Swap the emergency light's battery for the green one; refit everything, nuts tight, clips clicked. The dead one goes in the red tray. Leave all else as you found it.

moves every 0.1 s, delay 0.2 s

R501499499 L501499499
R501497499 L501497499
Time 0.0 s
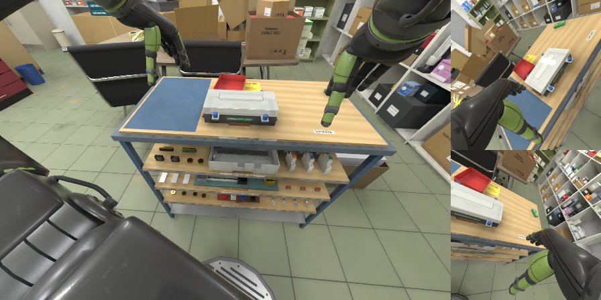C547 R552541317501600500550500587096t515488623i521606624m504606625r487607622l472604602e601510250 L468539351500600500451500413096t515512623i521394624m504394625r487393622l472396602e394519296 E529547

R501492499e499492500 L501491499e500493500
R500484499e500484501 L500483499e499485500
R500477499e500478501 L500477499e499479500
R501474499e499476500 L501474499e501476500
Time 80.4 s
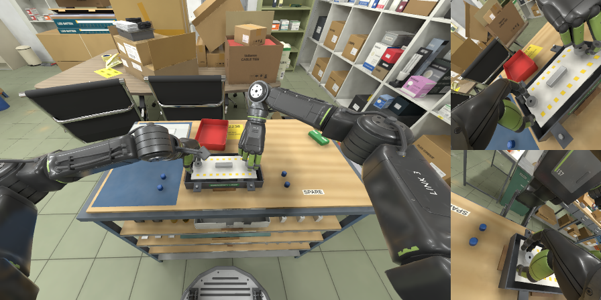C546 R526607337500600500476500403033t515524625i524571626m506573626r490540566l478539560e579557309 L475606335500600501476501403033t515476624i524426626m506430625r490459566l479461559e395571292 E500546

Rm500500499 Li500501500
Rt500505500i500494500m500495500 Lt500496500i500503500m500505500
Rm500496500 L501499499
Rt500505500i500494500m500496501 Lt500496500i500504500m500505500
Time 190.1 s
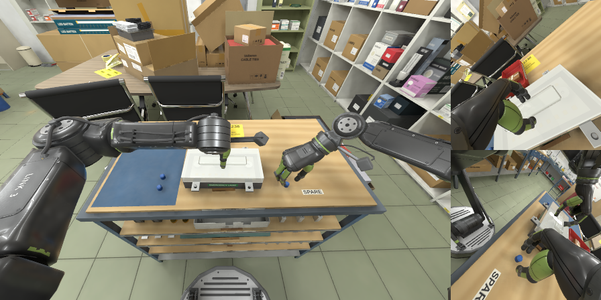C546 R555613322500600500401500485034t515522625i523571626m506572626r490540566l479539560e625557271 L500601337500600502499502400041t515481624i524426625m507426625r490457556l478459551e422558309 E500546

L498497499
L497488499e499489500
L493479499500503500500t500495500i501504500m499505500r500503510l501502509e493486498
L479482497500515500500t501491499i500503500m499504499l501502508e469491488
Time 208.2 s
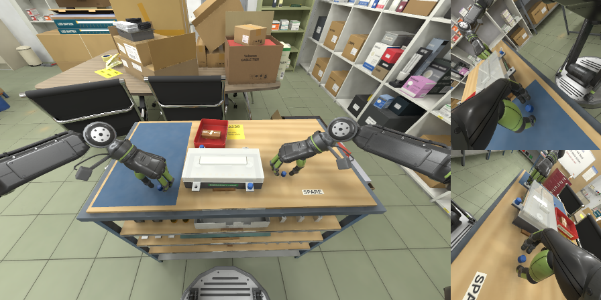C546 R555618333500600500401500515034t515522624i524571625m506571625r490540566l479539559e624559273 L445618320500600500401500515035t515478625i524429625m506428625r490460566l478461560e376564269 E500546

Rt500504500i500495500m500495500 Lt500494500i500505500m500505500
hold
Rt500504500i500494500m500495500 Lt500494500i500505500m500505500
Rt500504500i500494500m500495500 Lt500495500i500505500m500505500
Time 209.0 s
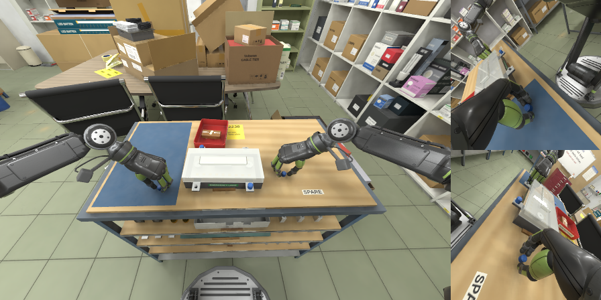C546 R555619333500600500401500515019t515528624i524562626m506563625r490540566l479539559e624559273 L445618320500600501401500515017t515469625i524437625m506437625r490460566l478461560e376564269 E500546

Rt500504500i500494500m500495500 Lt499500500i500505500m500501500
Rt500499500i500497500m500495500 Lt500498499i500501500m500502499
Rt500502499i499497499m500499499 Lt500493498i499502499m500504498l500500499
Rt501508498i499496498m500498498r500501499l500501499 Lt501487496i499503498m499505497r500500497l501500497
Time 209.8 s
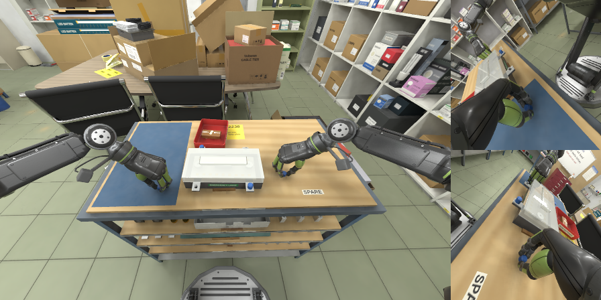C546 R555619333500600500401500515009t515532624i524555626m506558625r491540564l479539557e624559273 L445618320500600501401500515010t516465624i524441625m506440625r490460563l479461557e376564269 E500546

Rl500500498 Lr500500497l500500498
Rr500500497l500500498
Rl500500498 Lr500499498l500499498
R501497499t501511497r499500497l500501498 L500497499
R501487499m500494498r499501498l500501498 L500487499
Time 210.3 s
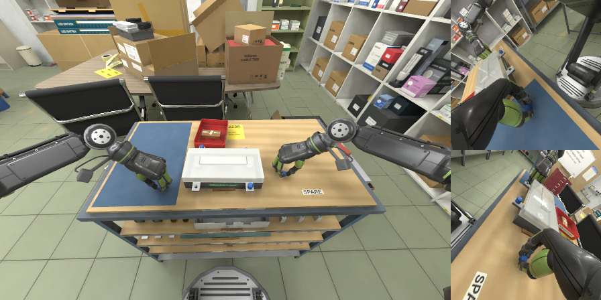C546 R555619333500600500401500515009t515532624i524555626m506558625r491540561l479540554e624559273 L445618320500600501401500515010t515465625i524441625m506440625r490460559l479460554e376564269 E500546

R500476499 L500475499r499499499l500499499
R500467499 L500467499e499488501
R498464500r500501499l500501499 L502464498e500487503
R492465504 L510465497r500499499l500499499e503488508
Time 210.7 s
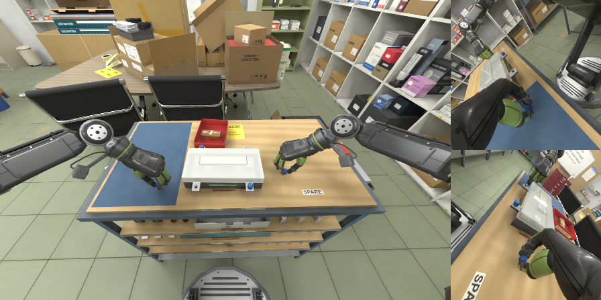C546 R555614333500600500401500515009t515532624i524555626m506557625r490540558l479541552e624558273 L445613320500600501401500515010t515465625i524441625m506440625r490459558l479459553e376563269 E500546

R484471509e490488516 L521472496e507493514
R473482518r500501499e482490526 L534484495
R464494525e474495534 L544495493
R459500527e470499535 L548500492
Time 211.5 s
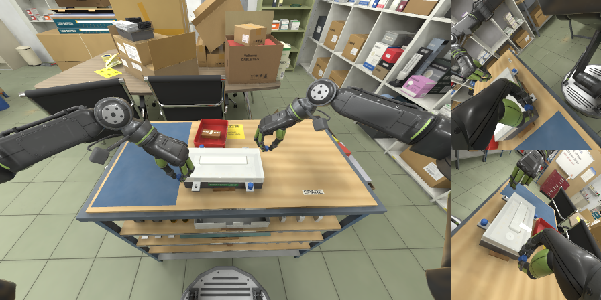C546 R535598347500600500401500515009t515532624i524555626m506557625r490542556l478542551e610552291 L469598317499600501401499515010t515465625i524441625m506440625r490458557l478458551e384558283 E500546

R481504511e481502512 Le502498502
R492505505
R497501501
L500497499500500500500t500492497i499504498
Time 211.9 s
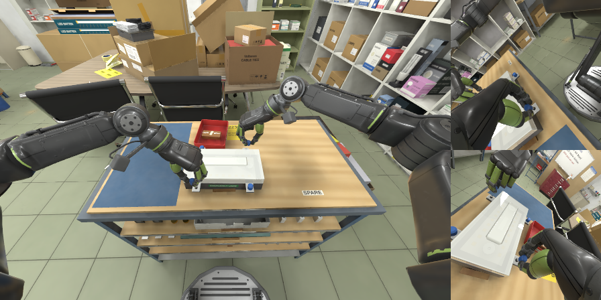C546 R523600355500600500401500515009t515532624i524555626m506557625r490542556l478542551e598552300 L476600315500600501401499515009t515465624i523441626m506440625r490457556l478458551e387559286 E500546

hold
hold
hold
R501504499 L503504499
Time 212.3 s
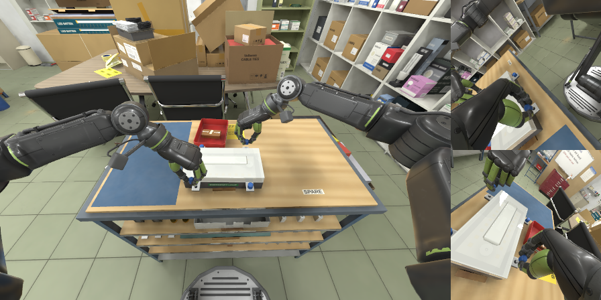C546 R522600356500600500401500515009t515532624i524555626m506557625r490542556l478542551e597552301 L476599315500600501401499515010t515465624i523442625m506440625r490457556l478458551e387558286 E500546

R501509499 L505508499
R501512499 L505510500499500499500
R501510500 L504510500
R501507500499500500500 L503507500
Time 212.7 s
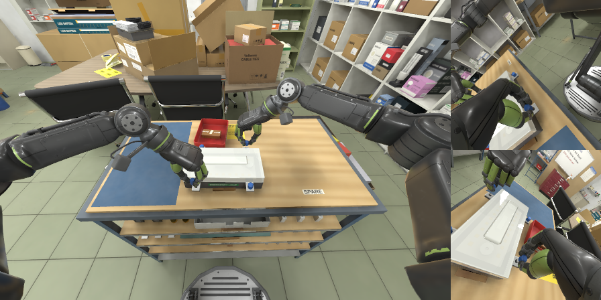C546 R522602356500600500401500515009t515532624i524555626m506557625r490542556l478542551e597553301 L477601315500600500401500515010t515465624i523442625m506440625r490457556l478458551e388559287 E500546

R501503500 L501503500
R499500500 L499500500
R498500499 L498500499
R499501498 L499500498
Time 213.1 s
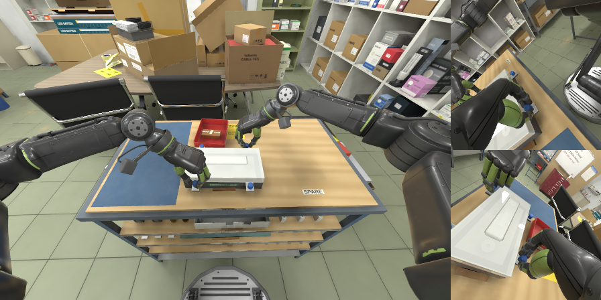C546 R522605356500600499401500515009t515532624i524555626m506557625r490542556l478542551e597555301 L478605316500600500401500515010t515465624i523442625m506440625r490457556l478458551e388561287 E500546

R500501496 L500500496
R501500497 L501500497t500491498
R502499498 L502500498
R502499500 L502500500
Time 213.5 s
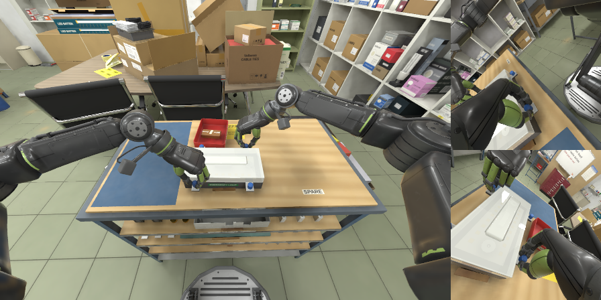C546 R522606356500600499401500515009t515532624i524555626m506557625r490542556l478542551e597555301 L477605315501600500401501515009t515465624i523441625m506440625r490457556l478458551e388561287 E500546

R502500501 Lt500490497i500505499
R501502500 L501502500
R500503499 L500503499
R500503499i499495498m499493497r500501499 L499503499
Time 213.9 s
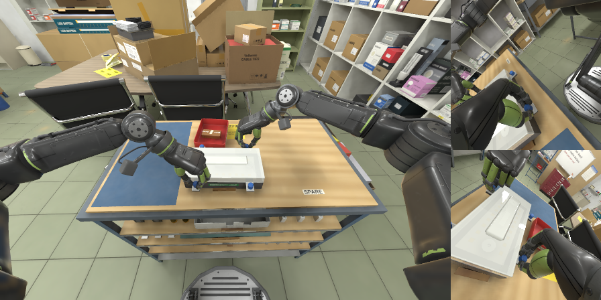C546 R522606356500600499401500515009t515533624i524555626m506558626r490542556l478542551e597555301 L478605315500600500401501515009t515465624i523441625m506440625r490457556l478458551e389561287 E500546

R500501499
Lm500506497
hold
hold
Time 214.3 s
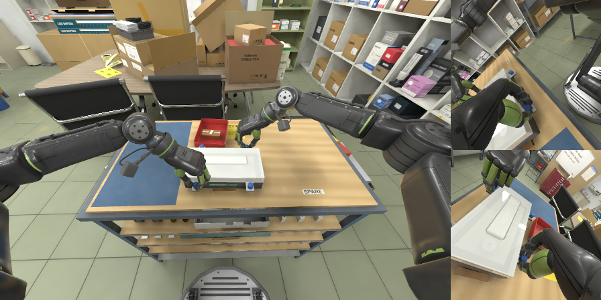C546 R522607356500600499401500515008t515533624i524555626m506557625r490543556l478542551e597556301 L478607316501600500401501515009t515465624i524442625m506440626r490457556l478458551e388562287 E500546

Rt500505498i499497499m500497498 Lt500495499i499502499m500503499
Rt499500500i500499500m500500501 Lt499500500i500501500m500500501
Rt500498500i500502500m500502500 Lt500502500i500498500m500498500
Rt500496500i500504500m500504500 Lt500504500i500496500m500496500
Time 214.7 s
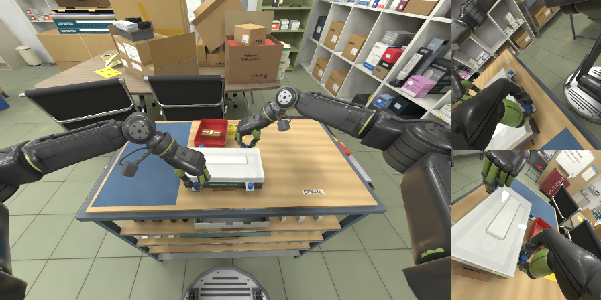C546 R522607356500600499401500515008t515533624i524556626m505557625r490543556l478542551e597556301 L478607316500600500401501515009t515465624i524442625m506440625r490457556l478458551e388562287 E500546

Rt500496500i500505500m500504500 Li500496500
Rm500503500
Rt500501500i500505500m500503500r500499504l500499503 Li500498500r500502503l500500502
Rr500499503 Lr500502506l501502505
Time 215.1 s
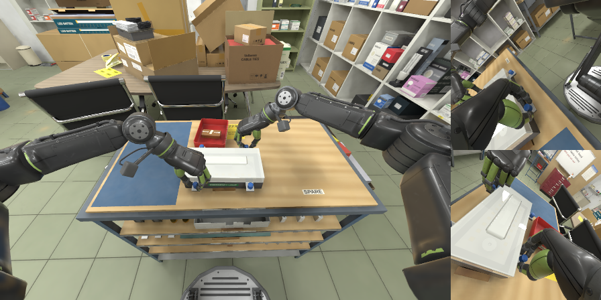C546 R522608356500600499401500515016t515529624i524559626m505561625r490543556l478542551e597556301 L478607316500600500401500515016t514469624i524439625m506436626r490457556l478458551e388562287 E500546

R501494499m501502500r500498507l501498506 L501495499t501501500r500502506l500501503
R502486499r500499504l500499504 L500487500r500500502l501502505
R503485499t500505500i499493500m501495500r500499506l501499505 L500485500t500494500i500505500m501506499r500500505l501502505
R502491498m500495500 Lt500494500
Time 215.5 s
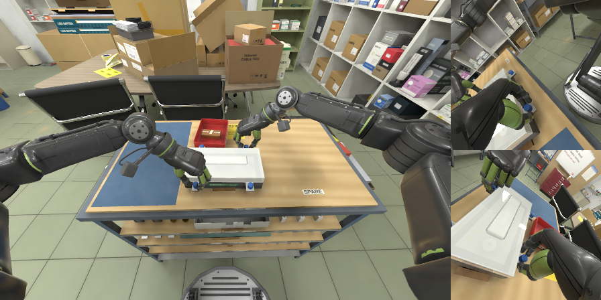C546 R522607356500600499401500515019t515529624i524564626m506563625r490541560l478540554e597556301 L478606315500600500401500515018t515470624i524437625m506436626r490460561l478459555e388561287 E500546

Ri500493499m500495500 Li500505500m500506500l500500502
Rt500504500m500496500l500500501 L501499499t500499500i499501500m499500500
Rt500504500 Lt500495498i499502499m500502499r500500499l500500499
Rt500503499i499498500m500498499 Lt500499500i500501500m500501500r500501500l501500500
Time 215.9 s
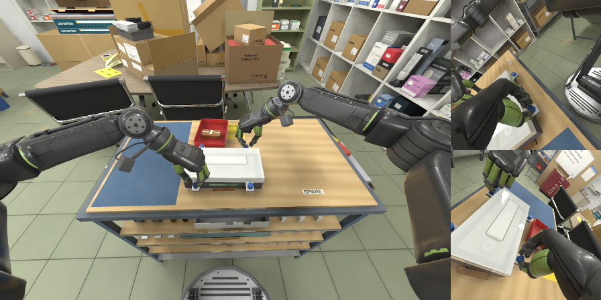C546 R523603356500600499401500515009t515534624i523557626m506559625r490540565l479539559e598554300 L478603316500600500401501515008t515465625i524441625m507441625r490460566l479461560e388560287 E500546

Rt500502500i500500501m500499500 L500499499t500495498i500503499m500503499r500500499l500500499
Rt500504499i499498500m500497499 Lt501492498i499504499m500505499r500500497l500500498
Rt500499500i501500500m500501500 Lt501488496i499506498m500506498l500500497
Rt500499500m500501500 Lm500504498r500500497
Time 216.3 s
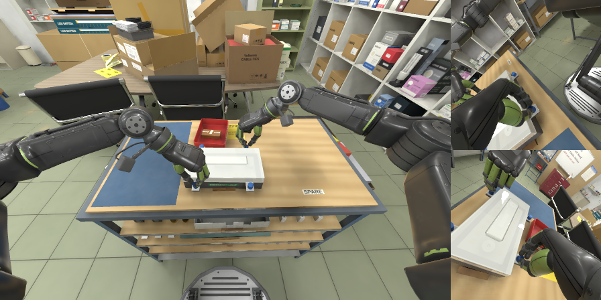C546 R523603356500600499401500515003t515538624i523555625m506556625r490540566l479539559e598554300 L478603316500600500401501515004t515462624i524443625m506443625r490460566l479461559e388560287 E500546

Ri500501500m500501501 Lt499507502i501497501m500498501r500500503l500500502
Lt500504501i500498501m500499501r500500502l500500502
R500503499 L500502499t500503501r500499500l500499500
R500509499 L500509499t501495498i499502499m500503499l501499498
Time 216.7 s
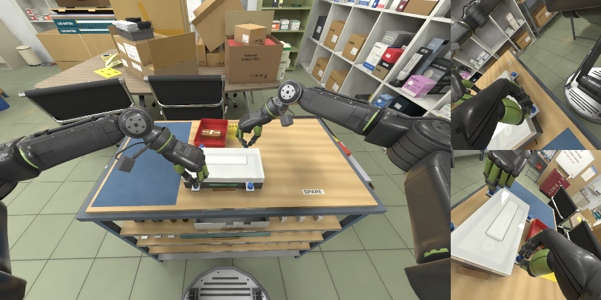C546 R523603356500600499401500515003t515538624i524555625m507556625r490540566l479539559e598554300 L478603316500600500401501515000t515456622i523446624m506446624r490460563l479461557e388560287 E500546

R501515499 L500514499t501489497i499505498m500505498r500500497l501499497
R502520499e499507500 L500518499t500503501i500499500m500496502r500501503l500501502
R503522499e499507500 L500519499t500499500i500501500m500497502r500500502l500501502
Rt500506499i500497499m500501502r500500499l500500499e499507500 Lt500499500r500499500l500500501
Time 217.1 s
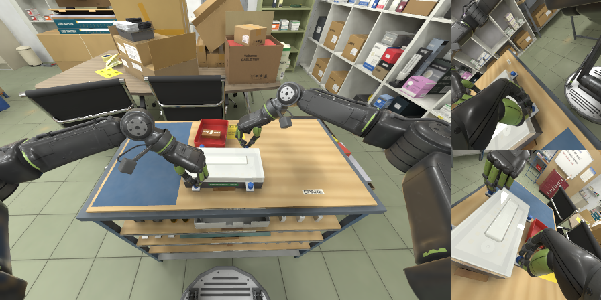C546 R522604357499600500401499515002t515537624i523556625m506553623r490540566l479539559e598555301 L478604316501600500401501515000t516458622i523445624m506450622r490459563l479460557e388561288 E500546

R505514499t501507498r500500497l500500498 L500513500r500500498l500499498
R505504499l500500497 L500502500r500500497
R504499499t500505499m500501502l501500498 L500497500t500499500i501500500m500497503
R503499499t500498500i500505500m500505502r500500501l501500501 L500497499t500505501i500497500m500493503r500500501l501501501
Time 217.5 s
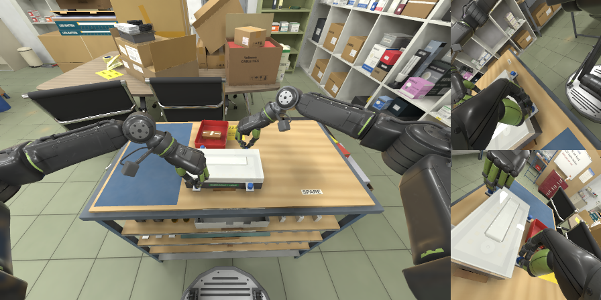C546 R522607358499600501401499515000t515538624i523553625m506553622r490540565l479539559e597557302 L478606317501600501401501515000t515458622i523446625m506449621r490459563l479460558e389562289 E500546

Rt499490502i501509501m500509502r500500502l500500502 Lt499511502i500493501m500489503l500500502
Rt499489501i500510501m500510502 Lt499512502i500491501m501489503l500500502
Rt500492501m500508501r500500502l500500502 Lm501490502r500500502l500500502
Rm500503500 Lt500504500m500496500
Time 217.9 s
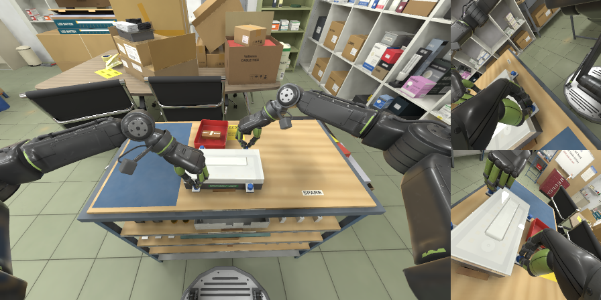C546 R523606356500600499401500515004t515538624i524557625m506557624r490540564l479539558e597556300 L478605316500600500401500515003t515462623i523442625m506444624r491460563l479461558e388562287 E500546

Lm500499500r500500502
hold
R500502499 L501502499
R500507499 L501507499
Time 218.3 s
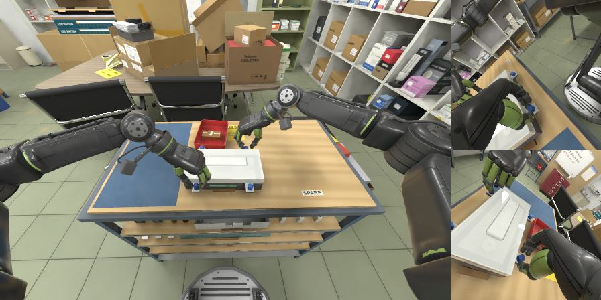C546 R523606356500600499401500515019t515530624i523564625m506564625r490540566l479539560e598556300 L478605316500600500401500515019t515470624i524436626m506435625r491460565l479461559e388562287 E500546

R500509499t500506500i500495500m500495500 L500509499t500495500i500506500m500506500
hold
Rt500506500i500495500m500495500 Li500506499m500506499
Ri500500499m500501500 L500499499t500496500i500502499m500500499
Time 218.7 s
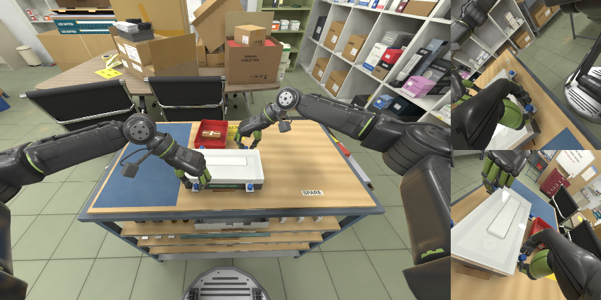C546 R523609356500600499401500515017t515531625i523563626m506563625r490540566l479539560e597557300 L478608316500600500401500515017t515469624i524437626m506437626r491460566l479461560e388563287 E500546

Rt500505498i499496499m500497499l500500499 Lt500497499i499503499m500504498
Rt501511496i499494498m500495497r500500497l500500497 Lt501492497i499505498m499506497r499500498l500500498
Rt501514495i499491498m500492497l501500497 Lt501489496i499508498m499509497r500500497
Rr500500497 Lt501492497i499506498m500507497l501500497
R500498499r500500497l501501497 L500498499m500506498r500500497
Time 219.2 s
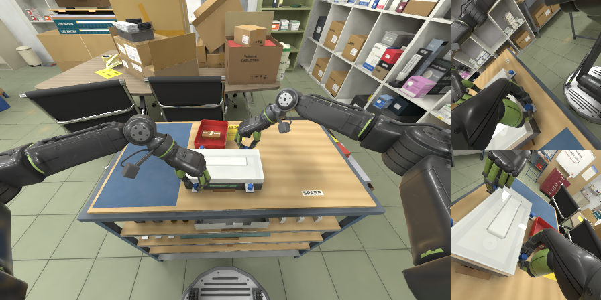C546 R523609356500600499401500515010t515535624i524560626m506561625r490540565l479539559e597558300 L478608316500600500401501515010t515465624i524441625m506439626r490460565l479461559e388563287 E500546

R500496499 L500496499t501491497r500500497l501499498
R500495499r500500497 L500495499t501489497i499506498m499507497l500500498
Ri498493497r500500497l500500498 Lt501488496i499507498m500508497r500500497l500500498
Lt501488496l500500498
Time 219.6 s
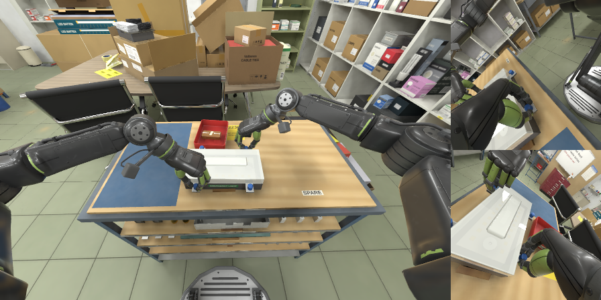C546 R523609356500600499401500515009t515536624i524559626m506560625r491540561l479540555e597558300 L478608316500600499401500515009t515465624i524441625m506439626r490460562l479460556e388563287 E500546

Rr499501497l500500498 Li498507498r500499497l500499498
Lm499509496l500499498
Ll500499498
Rr500501499l500501499 Lr499499498
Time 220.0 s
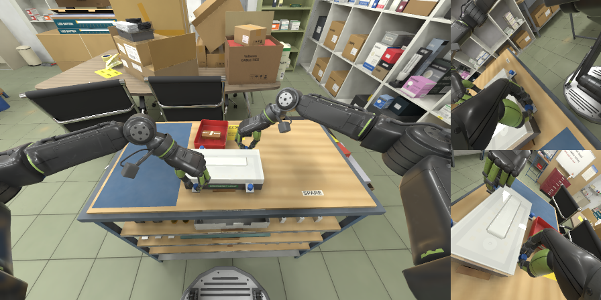C546 R523609356500600499401500515009t515536624i524559625m506560625r490540558l479540553e597557300 L478608315500600499401500515009t515465624i524442625m507440626r491460559l479460553e388563287 E500546

Rt501507498i499496499m500496499 L500497499t501494498i499503499m500504498r500500499
R500498499t500501500i500501500m500499500r500500501l500500501 L500499499t501500500i501500500m501500500r500500501l500500501
R500499499t500498500i500502500m500502500r500499501l500499501 Lt500502500i500498500m501498500
Rt500496500i500504500m500504500 L500499499t500504500i500496500m500496500
R501493499t500489499i500510499m500511499r500500502l500500501 L500493499t500510500i499488500m500490500r500500502l500500502
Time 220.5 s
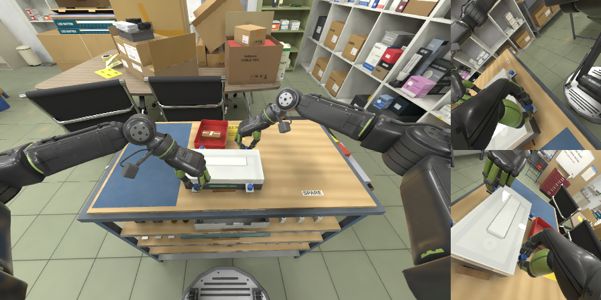C546 R523609356500600499401500515011t516534625i524561626m507561626r490541557l478541552e597557300 L478608315501600500401501515011t515466624i524441626m506439626r490459557l478459552e388563287 E500546

R501482498t500488500i500510500r500499503l500500502 L500482499t500511500i500487499m500489499
R504475492500501500500i500508500r500500505l501498503 L494474497500497501500t500509500r500500502l501502503
R510474482500504500500t500484500i500516500m500515500r500500504l501498503 L485471494500491501500t500517500i500484500m500485499r500500502l501502503
R518476470500506500500t500475500i500525500m500525500r500501503l501498503 L473470491500483500500t500526500i500475500m500476500l500501504
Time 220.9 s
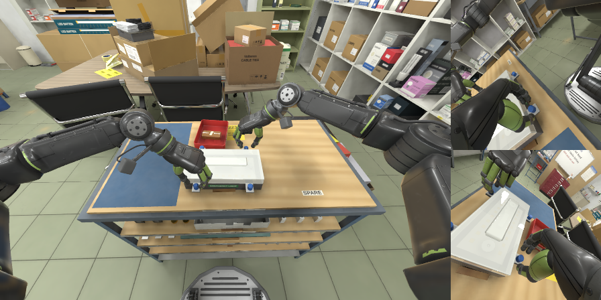C546 R523604356500600499401500515032t515524624i524570625m507571625r490540560l478540554e598556300 L478603316500600500401501514032t515476624i524429625m507429626r490459559l478459554e388562287 E500546

R524479459500508500500t500468498i500529499m500532500r500500502l500500502e537486470 L462470488500476500500t500532499i499472500m500469500r500500502l500500504
R526482454500510499500t500477498r500500502 L456472486500473500500r500500502l500500502
R527482452500510500500i500510498r500500502l500500501 L454472485500472500500i500490498l501500501
R528483453499510500500i500504499l500500501 L458475487499474501500r500500502
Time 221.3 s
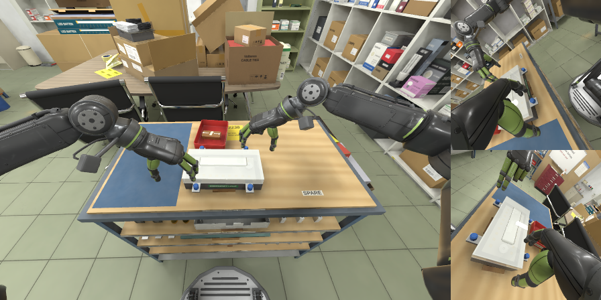C546 R531595342500600500403500525090t515495624i524599625m507601626r490540564l479538558e609551291 L464591312500600500401500486091t515506624i524400626m507400626r490459562l478461559e379556275 E500546

R528483454499510500500l500500501 L468480490499480501500
R528484455499510500500 L480487495499487501500i500499500r499500502
R528484455499509500500l501501501 L492494498
R525485459499508499500 L499499499500499500500r500500502
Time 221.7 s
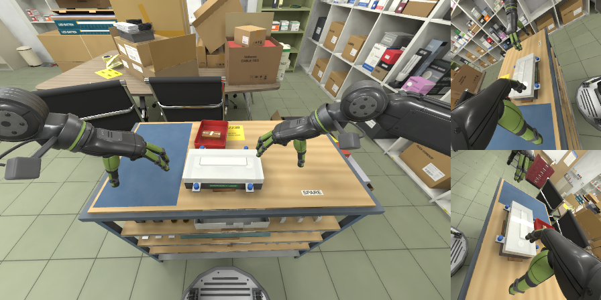C546 R543587323499600500408499540096t515488623i524606624m507607625r490540566l478538559e624548273 L448581308501600500412500453096t515512623i524394624m507394625r491459564l479461559e370552254 E500546

R519488469499506499500 Lr500501501
R512492480499504500500
R506496490
R502498497
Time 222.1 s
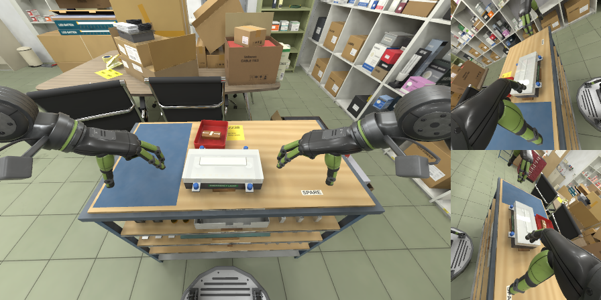C546 R552582307500600500413500550096t515488623i524606624m507607625r490540566l479539559e632549254 L447580308501600500413500451096t515512623i524394624m507394625r490460566l479461559e369552252 E500546

hold
R500499500 L500499500
hold
hold
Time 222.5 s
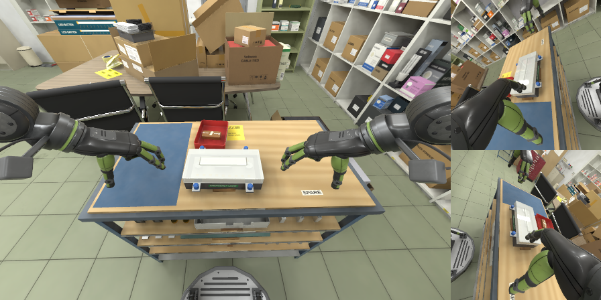C546 R553581305500600499414500551096t515488623i524606624m507607625r490540566l479539559e633549251 L447581308500600500413500451096t515512623i524394624m507394625r490460566l479461559e369552252 E500546

hold
hold
hold
hold
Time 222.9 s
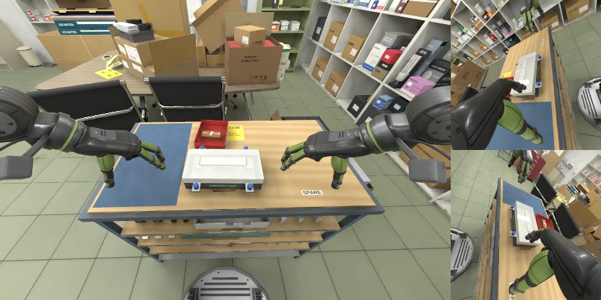C546 R553581305500600499414500551096t515488623i524606624m507607625r490540566l479539559e633549251 L447580308500600500413500451096t515512623i524394624m507394625r490460566l479461559e369552252 E500546

hold
hold
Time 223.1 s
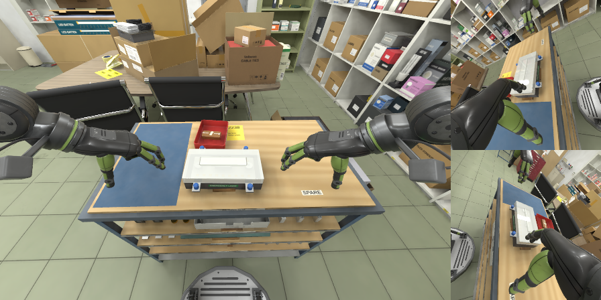C546 R553581305500600499414500551096t515488623i524606624m507607625r490540566l479539559e633549251 L447580308500600500413500451096t515512623i524394624m507394625r490460566l479461559e369552252 E500546

hold
hold
hold
hold
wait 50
done
